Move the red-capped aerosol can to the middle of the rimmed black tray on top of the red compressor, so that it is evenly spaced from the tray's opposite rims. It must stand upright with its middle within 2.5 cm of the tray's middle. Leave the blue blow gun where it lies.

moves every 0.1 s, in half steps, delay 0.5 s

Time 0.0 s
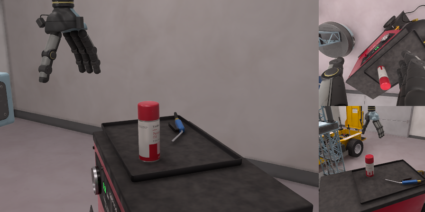C514 R434536503500600500550500586152t500408676i530590678m500590678r470590678e434396410

hold
R507500499t500503500i500497500m500497500r500497500
R520500496t500507500i500493500m500493500r500493500
R540500494t500510500i500490500m500490500r500490500
R554500492t500510499i500490499m500490499r500490499
R571504490t500509499i500490499m500490499r500490499
R581506490t500507500i500490500m500490500r500490500
R589508489t500506500i500490500m500490500r500490500
R590508487t500507500i500490500m500490500r500490500
R589512486t500507500i500490500m500490500r500490500
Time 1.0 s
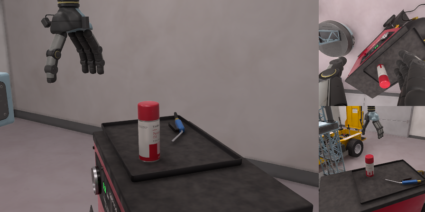C514 R441536502500600500550500587137t500418676i530579678m500579678r470579678e437397409

R590514487t500508499i500495500m500495500r500495500
R587518487t500508499i500496500m500496500r500496500
R586522488t500499500i500499500m500499500r500499500
R579526489t500503501i500495500m500495500r500495500
R571528490t500501500i500499500m500499500r500499500
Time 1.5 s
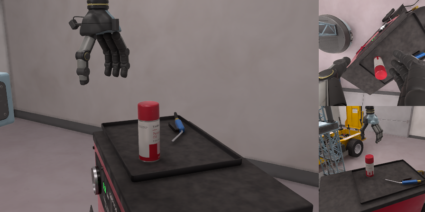C514 R461538499500600500550500586114t500427676i530565678m500565678r470565678e445400407

R559530491t500505500
R544532493t500506500i500499500m500499500r500499500
R529530496t500503500i500501500m500501500r500501500
R514524498
R504514499
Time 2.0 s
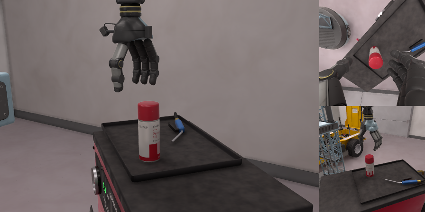C514 R483543496500600500550500586102t500433676i530558678m500558678r470558678e455406406

hold
hold
hold
hold
R501518502t500502500i500498500m500498500r500498500
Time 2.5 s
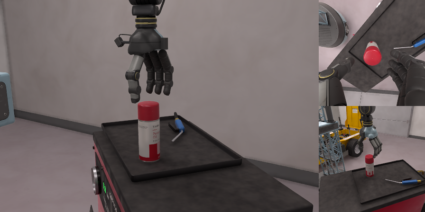C514 R492551495500600500550500586098t500438676i530559678m500559678r470559678e462412407

R500538503t500505500i500495500m500495500r500495500
R500562503i500495500m500495500r500495500
R501574502i500495500m500495500r500495500
R502578499t500502500i500495500m500495500r500495500
R500572500t500502500i500495500m500495500r500495500
R497554500t500503500i500495500m500495500r500495500
R499534498t500503500i500495500m500495500r500495500
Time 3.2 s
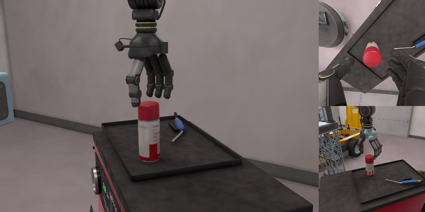C514 R492556496500600500550500586092t500440676i530556678m500556678r470556678e463416410

R500516497t500504500i500495500m500495500r500495500
Rt500504500i500495500m500495500r500495500
Rt500504500i500495500m500495500r500495500
Rt500505500i500495500m500495500r500495500
Rt500505500i500495500m500495500r500495500
